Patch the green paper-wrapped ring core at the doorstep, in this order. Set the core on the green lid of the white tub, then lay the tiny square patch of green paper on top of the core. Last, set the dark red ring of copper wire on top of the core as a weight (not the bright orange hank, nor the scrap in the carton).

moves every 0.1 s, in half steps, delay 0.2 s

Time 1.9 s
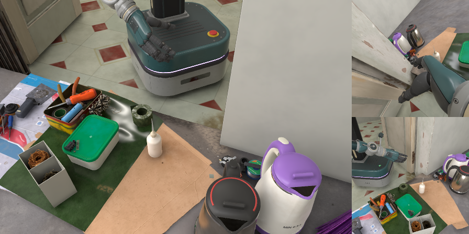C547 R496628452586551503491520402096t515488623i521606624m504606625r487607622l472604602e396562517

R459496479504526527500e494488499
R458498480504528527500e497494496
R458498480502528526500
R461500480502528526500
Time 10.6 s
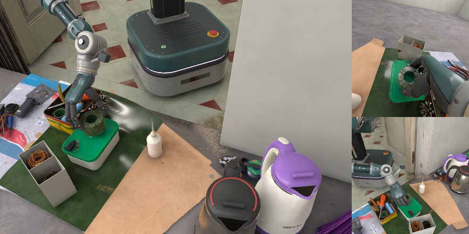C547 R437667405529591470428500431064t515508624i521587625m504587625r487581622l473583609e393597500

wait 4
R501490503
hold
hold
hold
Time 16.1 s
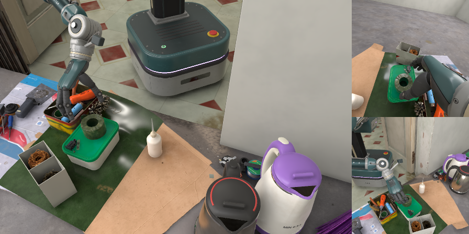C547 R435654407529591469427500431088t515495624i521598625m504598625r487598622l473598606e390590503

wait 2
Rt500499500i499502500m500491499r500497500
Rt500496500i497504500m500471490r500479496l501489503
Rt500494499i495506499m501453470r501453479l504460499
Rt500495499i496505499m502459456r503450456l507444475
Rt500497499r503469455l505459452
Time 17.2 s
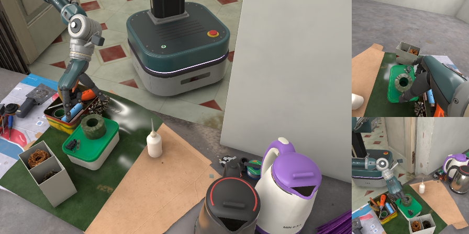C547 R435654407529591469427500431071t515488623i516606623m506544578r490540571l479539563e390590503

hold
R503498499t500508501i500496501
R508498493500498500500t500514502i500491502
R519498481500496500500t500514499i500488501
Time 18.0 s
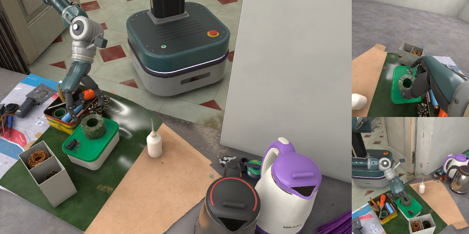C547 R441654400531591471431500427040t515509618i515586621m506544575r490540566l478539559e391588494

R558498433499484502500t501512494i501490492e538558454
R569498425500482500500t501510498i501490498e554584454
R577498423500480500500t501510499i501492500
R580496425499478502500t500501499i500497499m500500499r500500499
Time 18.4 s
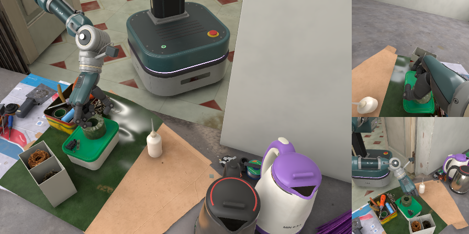C547 R452655387533591475440500420020t517523607i517572608m506544575r490540566l478539559e398596482

R587496433499478502500t499495500i500498500m500500499r500501500
R594496441498478499500t500499500i500497500m501500500r500501500
R599498450498480499500m500500501r500500501
R602500456500480500500t501504500
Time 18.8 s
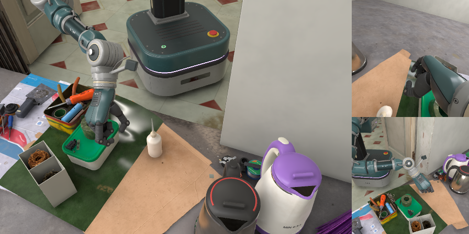C547 R467654374535592480452500412018t516523606i517568608m506544574r490540566l478539559e412608470

R602504465499480502500i500498499r500499500
R598514477499478502500t500507498i501493497m500500498r500500498l501501499
R593528490497478501500t500501500i500499500m500500499r500500499l501500500
R592540501498480499500t500501499i500499500
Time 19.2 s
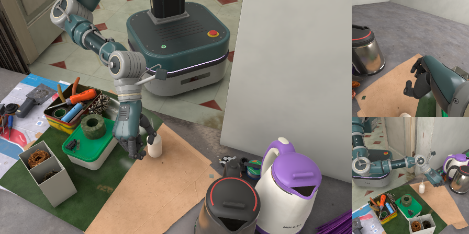C547 R490656365537592487467500406010t517528606i518563607m506543574r490540566l479539559e428615460

R588552513500480500500t500499501i499503502m500500501r500500501l500500501e551522489
R584562521499480502500
R577568525499480502500
R574572527500480500500
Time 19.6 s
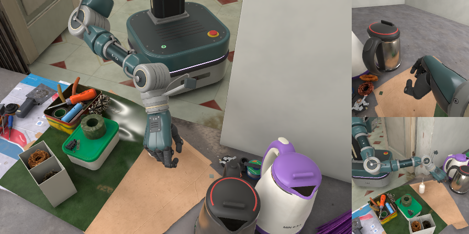C547 R507665366539592492480500402010t517529606i518564608m506543574r490540566l479539559e439619458

R563568522500484500500
R552568518500488500500
R535560511500492500500
R519552508
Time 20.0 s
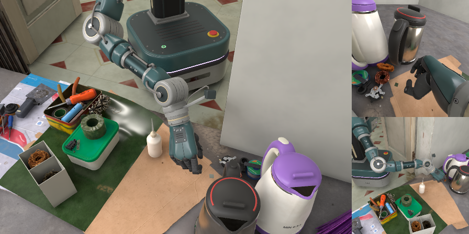C547 R521679371539592497493500400010t517529606i517565608m506543574r490540566l479539560e449624458

R507538504498498499500
R503526504
R499512502
R500504500499500502500
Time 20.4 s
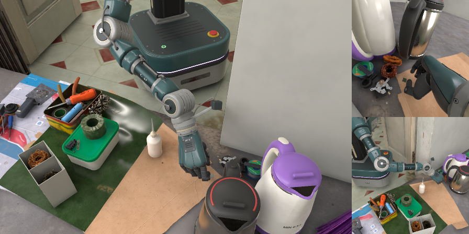C547 R525690373540592498496499400010t517529606i517565608m506543574r490540566l479539560e453627459

hold
hold
hold
R504504500
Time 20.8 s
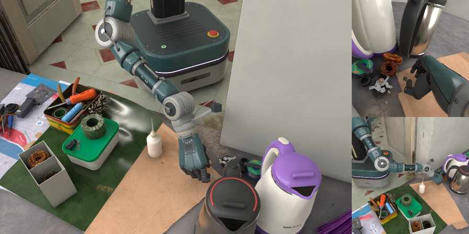C547 R524691373539592498496499400010t517529606i517565608m506543574r490540566l479539560e454627459

R513516498
R517518498500498500500
R516510499
R510502498
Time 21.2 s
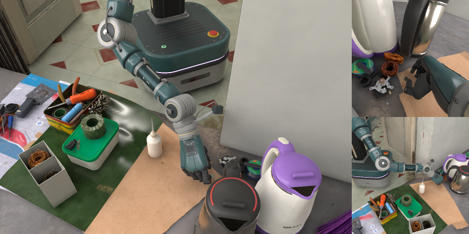C547 R527693372539592498497499400010t517529606i517565608m506543574r490540566l479539560e457627459

hold
R500500500
R500500500
R500502500
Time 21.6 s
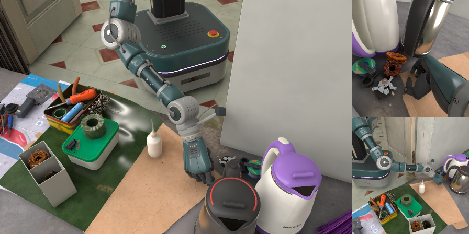C547 R528694372539592498497499400010t517529606i517565608m506543574r490540566l479539560e458627459

R500502500
R499502502
R499502502i500499500
Rt501505500i501494500
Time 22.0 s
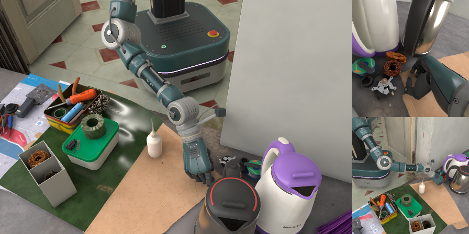C547 R528695372539592498497499400010t517529606i517565608m506543574r490540566l479539560e458627459

R500500500
Rt500504500i501494500
Ri501494500
Rt500501500i501494500
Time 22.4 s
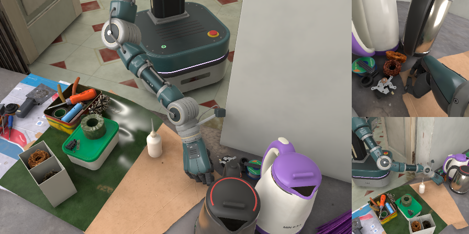C547 R528695372539592498497499400002t518534607i519558608m506543574r490540566l479539560e458627459

Rt500502500i500494499
Rt500503500i500496499
Rt500504500
R500502500t500504500
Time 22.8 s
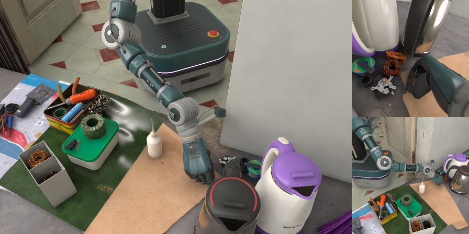C547 R528695372539592498497499400000t518536607i519552608m506543574r490540566l479539560e458627459

Rt500504500
R502502501t500505500
Rt500501499i500498499
Rt501502498i501496498m500500498r500500498l500500498
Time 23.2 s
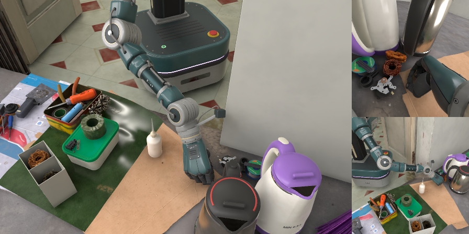C547 R528696372539592498497499400000t517540607i519552608m506543574r490540566l479539560e459627459

Rm500500497r500500497l500500497
Rr500500498l501500498
R499496502t500501499i500500499r500500499
R500492504500498500500t500496501i499506500m500500501r500500501l500500501
R498490504t499491500i498512500m500500502r500500502l500500502
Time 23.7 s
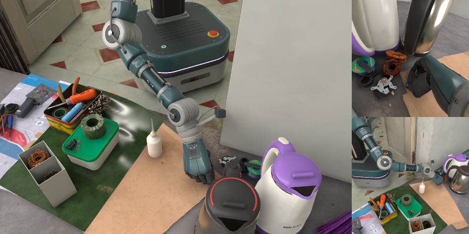C547 R528695372539592498497499400000t518539606i519552607m506543571r490540564l479539557e459627459

R499492502t500490501i498512500m500500502
Rm500500502
Rt500497499l500500501
Rt500499499
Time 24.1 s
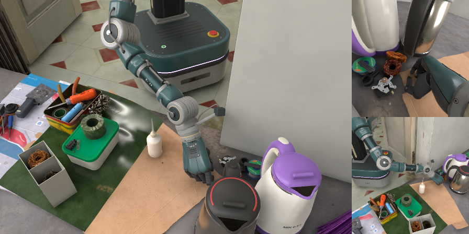C547 R528694372539592498498499400010t518529607i518564607m506543574r490540566l479539559e458627459

hold
R500500500
R500502500
R501504503
R501504503
R499504502
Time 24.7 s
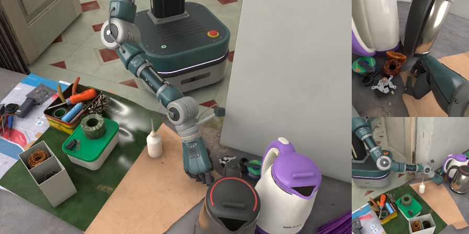C547 R528695372539592499498499400010t518529606i518565607m506543574r490540566l479539560e458627459

R500504500
R500504500
R500504500
R500504500
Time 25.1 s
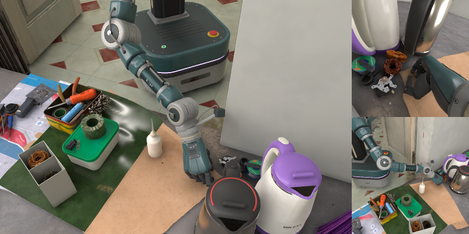C547 R528696373539592499498499400010t518529606i518565607m506543574r490540566l479539560e459628459

R500504500
R500504500
R499504502
R500498500
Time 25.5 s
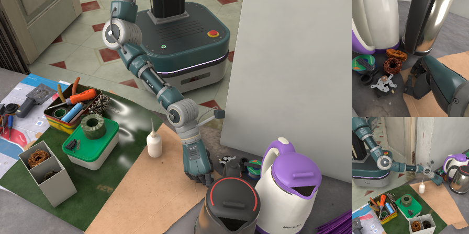C547 R528697372539592498498499400010t518529606i518565607m506543574r490540566l479539560e459628459

hold
R500498500
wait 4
R499502502
R499504502
R499506502
Rt499500501
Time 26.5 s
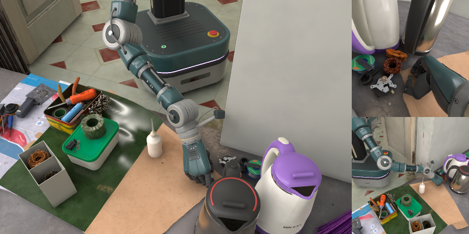C547 R528697372539592498498499400010t518529606i518565607m506543574r490540566l479539560e459628459

R501506503
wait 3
Rt499504501i500496501
hold
Ri501495500
Rt500503500i501495500
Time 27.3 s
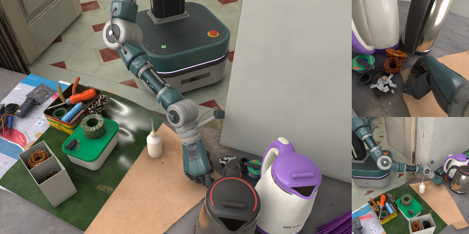C547 R528697372539592499498499400007t518531606i518563608m506543574r490540566l479539560e459628459

R499506502i501495500
Ri500495500
Rt499499500i500499499
Rt499500499i500499498m500500498r500500498l500500498
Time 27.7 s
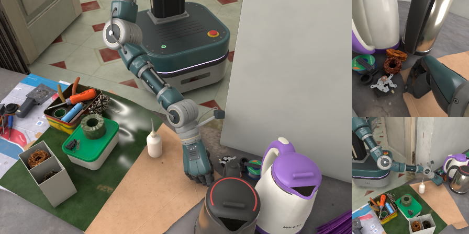C547 R528697372539592498498499400003t518533606i519558608m506543574r490540566l479539560e459628459

Rt499502499i500497499m500500497r500500497
Rm500500497r500500497l501500497
R498506504m500500497r500501498
hold
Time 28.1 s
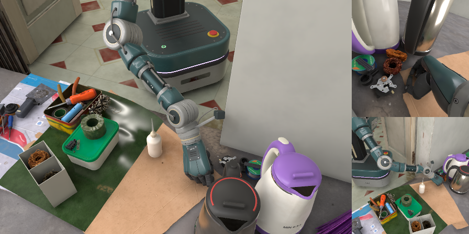C547 R528697372539592498498499400003t518533606i518558608m506543572r490540564l478539558e459628459

Rm500500498r500501498l500501498
hold
R500498500500500500500
R499500502
R499502502
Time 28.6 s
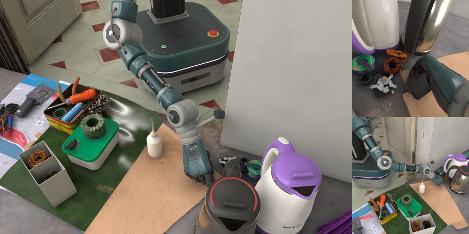C547 R528697372539592498498499400002t518533606i518558608m507543569r490541561l479540555e459628459

R499498502
R499488502
R497470501
R494452499500502500500t500502499
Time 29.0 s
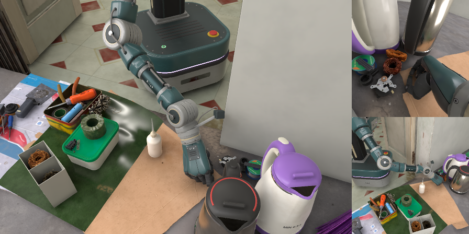C547 R527696372539592498498499400002t518533606i518558609m507543569r490541561l479540555e459628459

R480440494500506500500
R466432491500510500500i501497498
R448426484500514500500
R433426481500518500500
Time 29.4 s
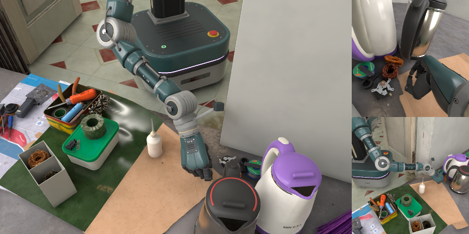C547 R524685371539592497494499400002t518533607i518558609m507543569r490541561l479540555e452626459

R422428477500520500500e446476496
R415432478500522500500e446474496
R410438482500524500500e447476502
R408448490500524500500e445480510
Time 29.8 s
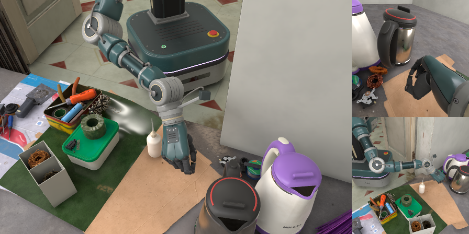C547 R508671367538592491480499402002t518533607i519558608m507543569r490541561l479540555e441622459

R405460504500524500500e442482519
R401474516502524501500e438482528
R399486528502524501500
R396494538500524500500
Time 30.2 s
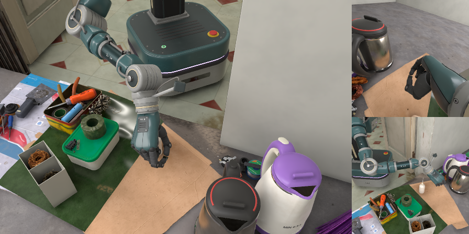C547 R489662367536592485463499407002t518533607i519558608m507543569r490541561l479540555e429618463

R399498546500524500500
R401500552500524500500
R408500560500524500500e430466556
R414498570500524500500
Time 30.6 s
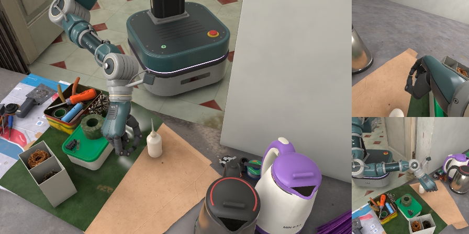C547 R465662377533592478446499416002t518533607i519558608m507543569r490541561l479540555e415614474

R419498577502524501500
R421500582502524501500
R425502583501522503500e446450564
R428504582500522500500e455454564
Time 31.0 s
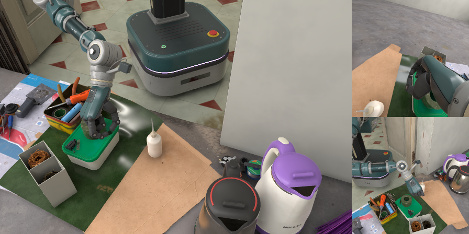C547 R448661392528592473432499427002t518533607i519558608m507543569r490541561l479540555e401605487

R435508572500520500500e467468564
R445516562502518501500e481488558
R462522543502514501500e493504544
R474526527e500510530
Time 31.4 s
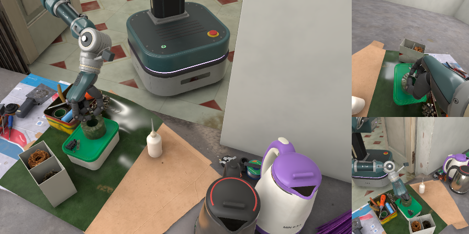C547 R437663405525592470424499435002t518533607i519558608m507543569r490541561l479540555e394598499

R488524514500504500500e503510515
R495518506
R500510500
hold
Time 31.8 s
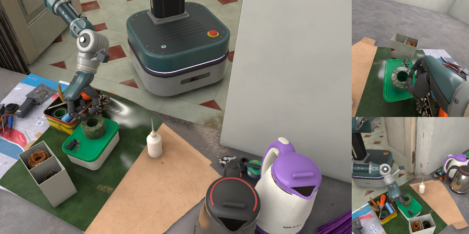C547 R433668409524592469421499438002t518533607i519558608m507543569r490541561l479540555e394600503

R502500501
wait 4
R502502501
R504502502
R504504502
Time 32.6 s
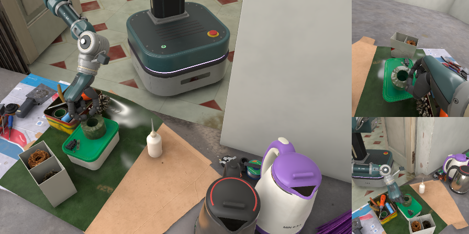C547 R433668408524592469421499438002t518533607i519558608m507543569r490541561l479540555e394601503

R502504501
R500504500
R500502500
R500498500
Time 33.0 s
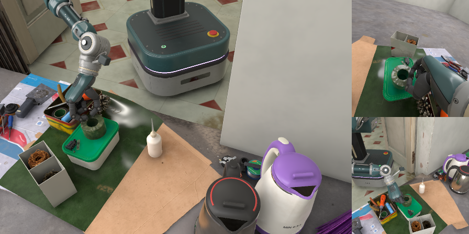C547 R434669409524592469421499438002t518533606i519558608m507543569r490541561l479540555e395602504

hold
hold
hold
hold
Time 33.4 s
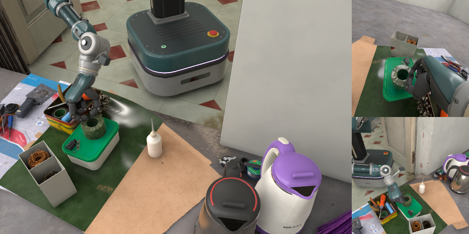C547 R434669409524592469421499438002t518533607i519558608m507543569r490541561l479540555e395601504

hold
Rt501501499i500498499
Rt500501500i500499500
Rt500499500i500501500
Rt499498500i500502500
R502498501t500497500i500503500
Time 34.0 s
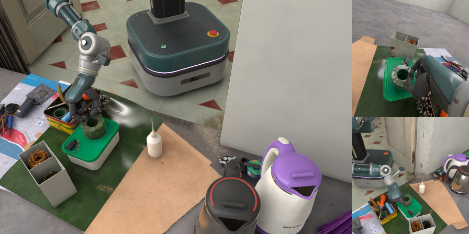C547 R434669409524592469421499438002t518533607i519558609m507543569r490541561l479540555e395601504

Rt500496500i499506500m500500503r500500502l500500502
R500498500t500498500m500500504l500499503
R500496500i499503499m500500504r500500503
R499490502m500500503l500499502
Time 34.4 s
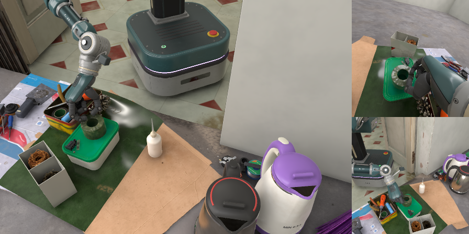C547 R434669409524592469421499438009t518529606i518563608m507543570r490541562l479540556e395601504

R498482504r500500502l500500502
R493464510
R491450513r500500502
R490452515r500499501e485470515
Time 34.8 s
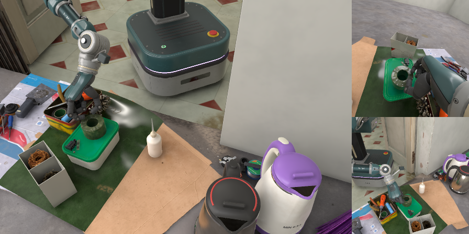C547 R434667409524592469421499438010t518529607i518565608m507543574r490541565l478539559e394599505

R492464511e489478512
R495480506e494488508
hold
hold
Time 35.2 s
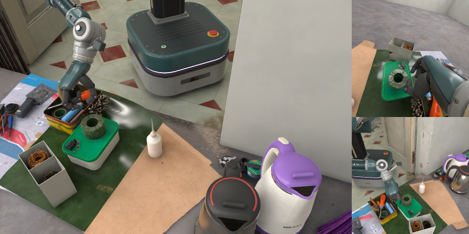C547 R432658412524592469421499438010t518529607i518565608m507543574r490540566l478539559e391595507

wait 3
R502500501
hold
hold
R500500500
hold
Ri500500501
Rt500498504i500504506m499500504
Rt500487514i499515515m499505522
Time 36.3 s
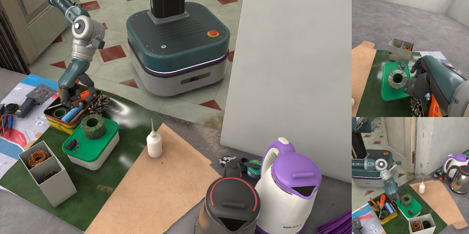C547 R431658412524592469421499438010t518529607i517565609m506543574r490540566l478539559e391595507

Rt501475517i501531516m498527543
Rt501466511i503534508m499552543
Rt500473503i505519501m500551525
Rt497485499i506508498m503535506
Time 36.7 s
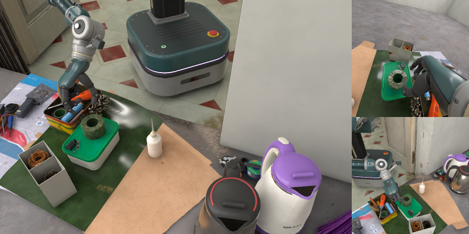C547 R431658412524592469421499438079t519498625i519602625m504581624r490540566l478539559e391595507

Rt497494498i504503499m502516500
Rt498498499
Rm500503500
hold
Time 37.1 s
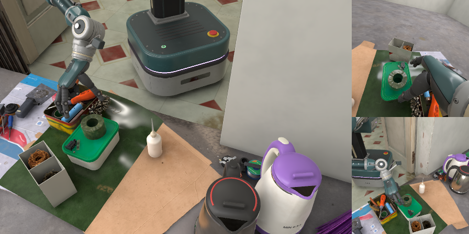C547 R431658412524592469421499438096t516488623i524606624m506605625r490540566l478539559e391595507

hold
R506496501499496502500t499511502i500490502m500495500
R513492500498492504500t499516502i500485502m500489500
R527486501496486507500t500515501i500486501m500488500
R538482502495480509500t500504500i500496500m500488500
R549474501496474512500t500503500i500497500m500495500e495480479
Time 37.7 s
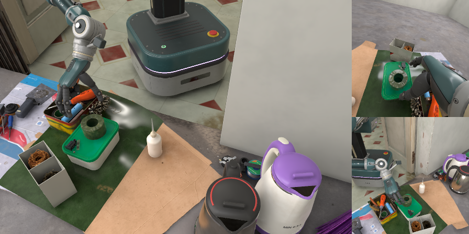C547 R434657412523592469425497434076t515502625i524592626m506596625r490540566l478539559e391594507

R555470502495470513500i500502500m500499500e494474472
R561468500493466514500t500507500i500499500m500499500e496474469
R563470501492464516500t500501500m500498500e496476469
R564468502492464516500t500502500i500500499e499474463
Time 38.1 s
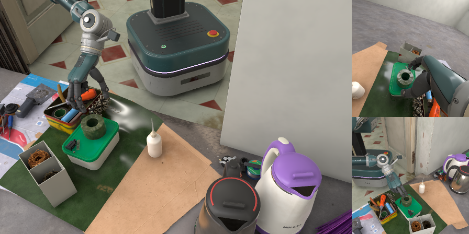C547 R443652412521593470438489422071t515505625i524591626m506591625r490540566l478539559e390590501

R564468502494464515500t500509500i500496500m500494500r500500498l501500498e502472458
R566474499494466515500t500498500i500498500m500499500r499500500l501500500e502468449
R566478494493466514500e507464440
R567484488493464514500r500500501e512470439
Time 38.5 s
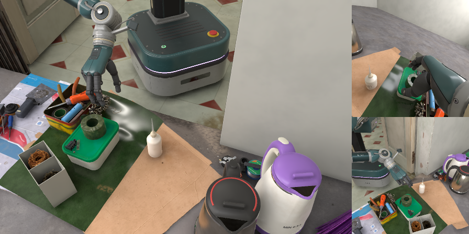C547 R458645412518594471464478409061t515511625i524588626m506586625r490540565l479539558e390584492

R566490485494464515500e516498452
R566494483494466515500
R567498481493466514500
R568498479493464514500
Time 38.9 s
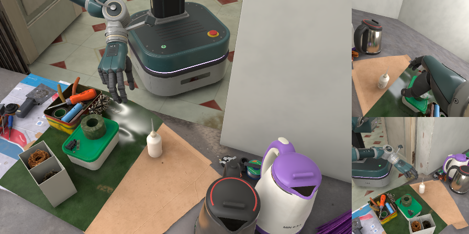C547 R471643409514594471490472405068t515505625i524588626m506588625r490540566l479539559e393584482

R568498477493464514500
R569498480493464514500
R568500479493466514500
R566502478493466514500
